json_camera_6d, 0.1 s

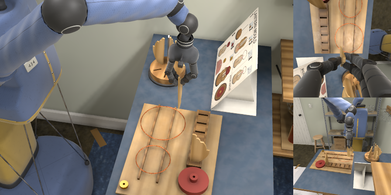R 131 -69 1658, -3 70 71, -96 -21 17, 0, tips 0 -11 176, 15 11 178, -15 12 177. Base. Camera 1353, -1 -70 -71
{"arm": {"position": [0.131, -0.069, 1.658], "rotation": [-0.272, 0.682, -0.679, -0.962, -0.214, 0.170], "gripper": 0.000, "thumb": [0.000, -0.011, 0.176], "index": [0.015, 0.011, 0.178], "middle": [-0.015, 0.012, 0.177]}, "base": [0.000, 0.000, 0.000]}

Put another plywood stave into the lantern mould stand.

{"arm": {"position": [0.118, -0.097, 1.682], "rotation": [0.070, 0.712, -0.699, -0.997, 0.023, -0.076], "gripper": 0.000, "thumb": [0.000, 0.014, 0.163], "index": [0.015, -0.008, 0.169], "middle": [-0.015, -0.007, 0.169]}, "base": [0.000, 0.000, 0.000]}
